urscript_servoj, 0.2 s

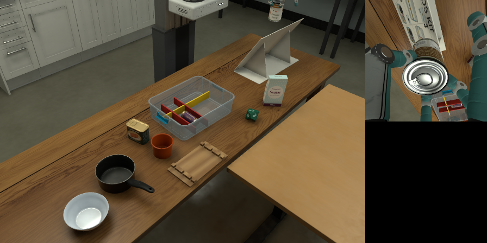R joints -18 11 104 0 65 93, 525 160 410, -1 0 -100, 26 -97 0, 57, tips 0 -36 146, 89 -29 145, 22 29 146, -21 30 146, -90 -29 145. Torso joints 754. Base. Camera 1352 -1426 1011, -53 56 -64, 72 70 1
servoj([-0.3202, 0.1978, 1.8140, 0.0064, 1.1330, 1.6258])
rq_move(163)
set_thumb([0.000, -0.036, 0.146])
set_index([0.089, -0.029, 0.145])
set_middle([0.022, 0.029, 0.146])
set_ring([-0.021, 0.030, 0.146])
set_little([-0.090, -0.029, 0.145])
set_torso([0.754])
set_base([0.000, 0.000, 0.0000])

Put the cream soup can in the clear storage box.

servoj([-0.3183, 0.1957, 1.8142, 0.0075, 1.1343, 1.6241])
rq_move(187)
set_thumb([0.000, -0.013, 0.136])
set_index([0.090, -0.029, 0.145])
set_middle([0.009, 0.011, 0.138])
set_ring([-0.010, 0.012, 0.138])
set_base([-0.003, -0.019, -0.0002])
